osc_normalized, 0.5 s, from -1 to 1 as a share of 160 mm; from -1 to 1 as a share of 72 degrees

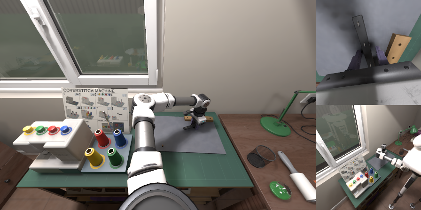R 747 -253 24, -1 0 -100, 94 33 -1, 42. Base. Head 0 42. Camera 254 0 660, 74 0 -67, 0 -100 0

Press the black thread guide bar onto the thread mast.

[0.000, 0.001, 0.002, 0.000, 0.000, 0.000, 0.99, 0.000, 0.000, 0.000, 0.000, 0.000]
